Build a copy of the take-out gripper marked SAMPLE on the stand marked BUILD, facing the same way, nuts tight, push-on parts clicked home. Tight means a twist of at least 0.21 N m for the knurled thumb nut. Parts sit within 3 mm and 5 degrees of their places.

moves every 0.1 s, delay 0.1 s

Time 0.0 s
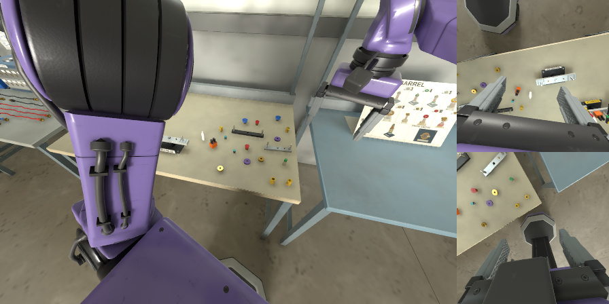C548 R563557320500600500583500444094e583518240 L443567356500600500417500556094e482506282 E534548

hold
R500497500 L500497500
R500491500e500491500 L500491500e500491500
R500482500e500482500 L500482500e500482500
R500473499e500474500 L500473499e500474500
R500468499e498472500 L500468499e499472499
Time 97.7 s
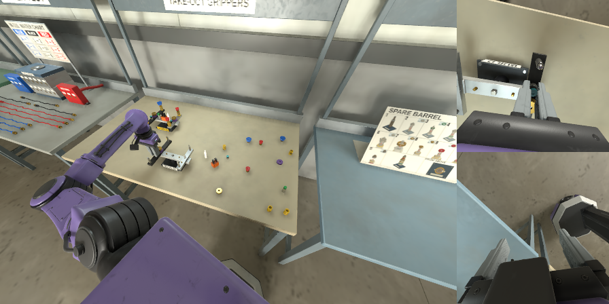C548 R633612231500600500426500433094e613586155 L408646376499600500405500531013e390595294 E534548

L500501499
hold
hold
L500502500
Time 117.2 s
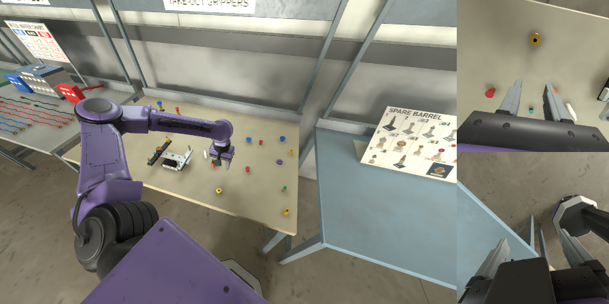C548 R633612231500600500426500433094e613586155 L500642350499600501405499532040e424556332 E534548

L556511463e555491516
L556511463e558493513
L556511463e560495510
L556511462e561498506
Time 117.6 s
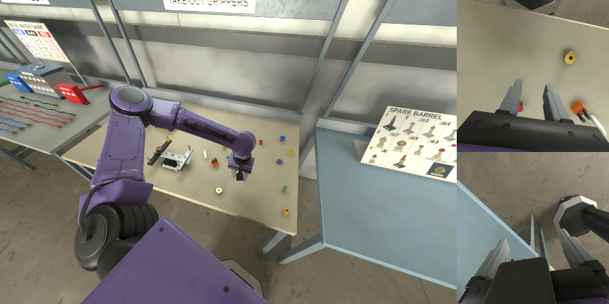C548 R633612231500600500426500433094e613586155 L519645338499600501405499532040e444553337 E534548

L556511462e562501502
L556512462e562505498
L556511462e562505493
L556511462e561508489
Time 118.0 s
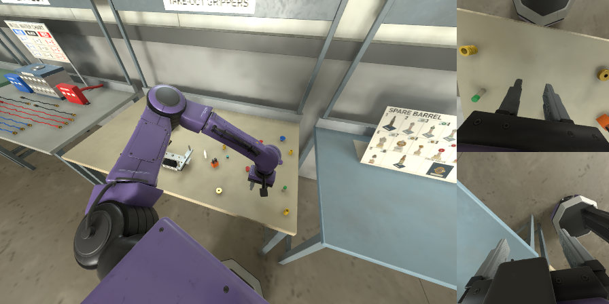C548 R633612231500600500426500433094e613586155 L538649325499600500405499532040e466554337 E534548

L555511463e559510485
L554510464e555514483
L549510467e549513481
L539508473e538511483
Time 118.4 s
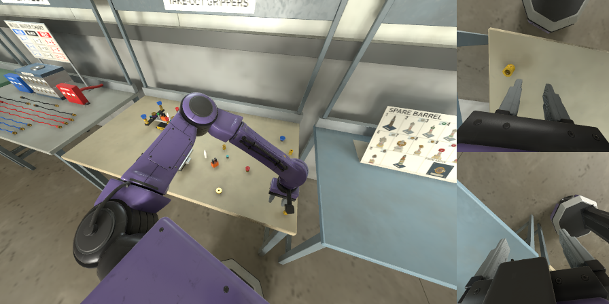C548 R633612231500600500426500433094e613586155 L557652314499600500405499532040e485558331 E534548

L527506481e526508487
L515503489e513505493
hold
hold
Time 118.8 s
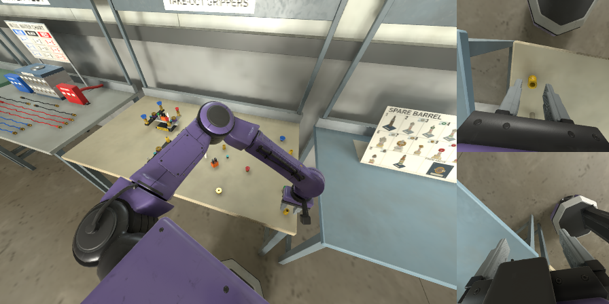C548 R633612231500600500426500433094e613586155 L564654309500600500405499532040e492559328 E534548

hold
hold
L500505501
L499511502
L499518502
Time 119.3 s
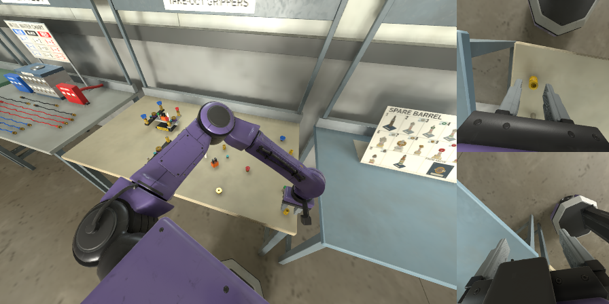C548 R633612232500600500426500433094e613586155 L564654309500600500405500532040e493560328 E534548

L499522502
L500520501
L500515500e503512500
hold
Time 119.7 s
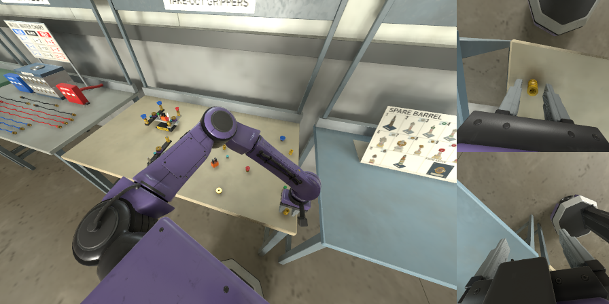C548 R633612231500600500426500433094e613586155 L564661309500600500405500532040e494564328 E534548

L500503500
hold
L500500500500500500460
hold
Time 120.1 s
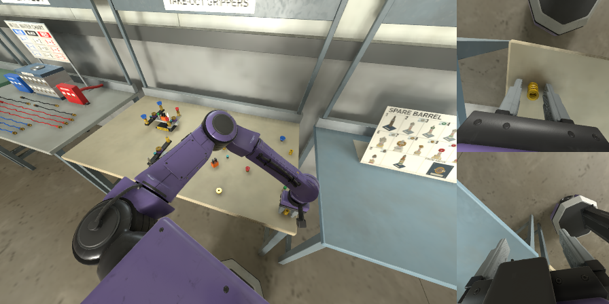C548 R633612231500600500426500433094e613586155 L564663309500600500405500532040e494565328 E534548

hold
hold
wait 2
L499493501
L496485502
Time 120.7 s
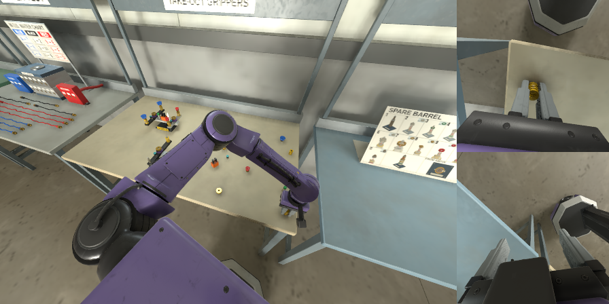C548 R633612231500600500426500433094e613586155 L564663309500600500405500532018e494565328 E534548

L484476506
L469472510e468476514
L454475517e454477519
L443482520e446480519
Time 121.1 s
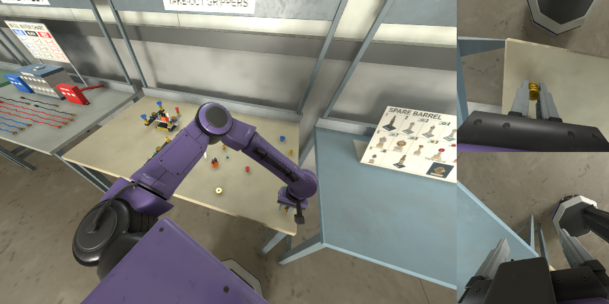C548 R633612232500600500426500433094e612586156 L557655312500600500405500532018e484558332 E534548

L438488522e441483517
L436489522e438486513
L436489522e434489509
L435490523e430493505
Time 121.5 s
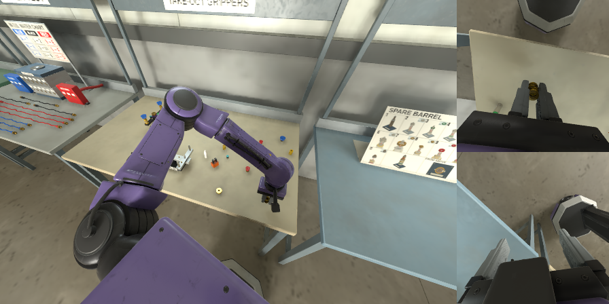C548 R633612231500600500426500433094e613586155 L536650319501600500405501532018e463552337 E534548

L435490523e430495499
L435490523e427500494
L436490522e425505488
L436490522e422511481
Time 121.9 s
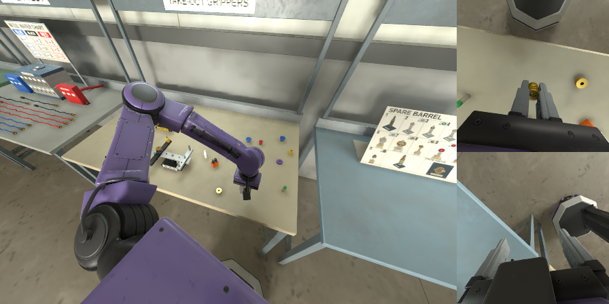C548 R633612231500600500426500433094e613586155 L514646327501600500405501532018e437552335 E534548

L436490522e422518474
L436490522e424528467
L436490522
L436490521
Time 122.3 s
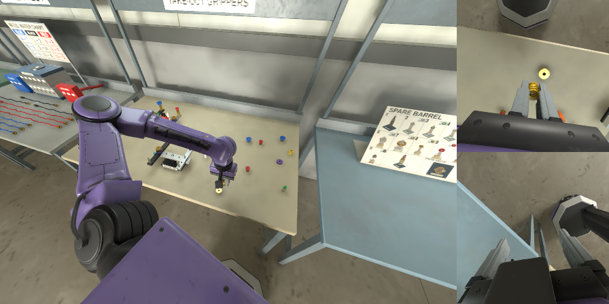C548 R633612231500600500426500433094e613586155 L492642335501600500405501532018e410561324 E534548

L436490521
L437491521
L436491522e470560445
L436491523e481546451
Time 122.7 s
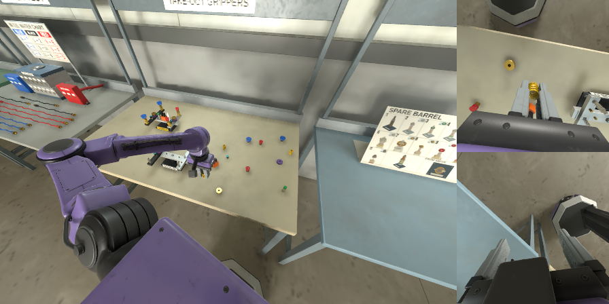C548 R634612231500600500426500433094e613586155 L471639342502600500405501532018e393585304 E534548

L434491522
L434491522
L434491522
L435490523e497513478
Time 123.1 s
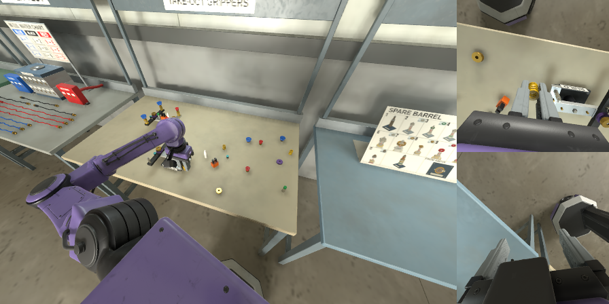C548 R633612231500600500426500433094e613586155 L448635350501600500405501532018e389595290 E534548

L435490523e499511483
L435490523e500509488
L435490522e500505493
L436490522e500503498
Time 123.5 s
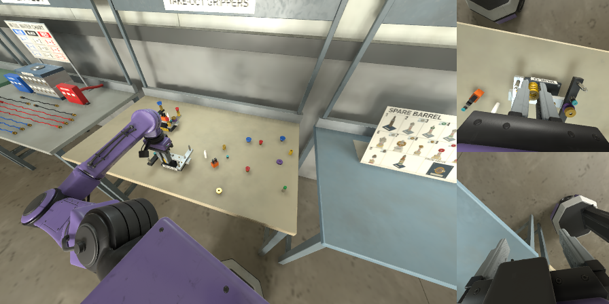C548 R633612231500600500426500433094e613586155 L426632358501600500405501532018e389599285 E534548

L441494520e502503502
L450501517e503505503
L467509511e504508502
L483514506
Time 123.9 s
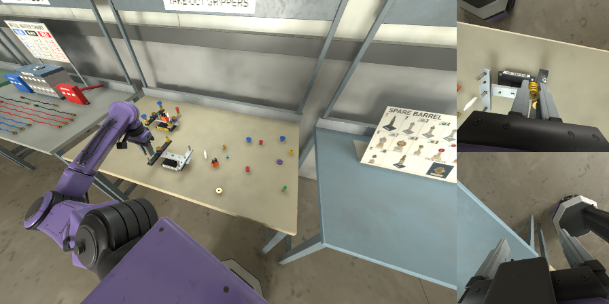C548 R633612231500600500426500433094e613586155 L407630364501600500405501532018e390600286 E534548

L495512502
L499507500
hold
hold
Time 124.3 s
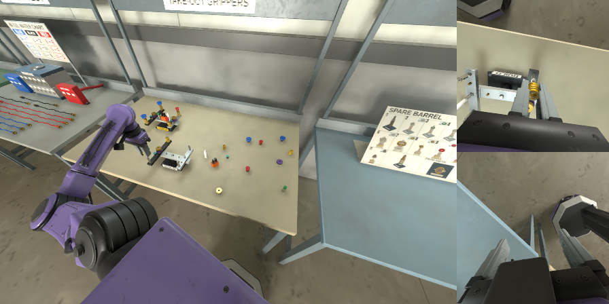C548 R633612231500600500426500433094e613586155 L405634365500600500405500532018e390602286 E534548

hold
L499504500
L499508500
L499511499
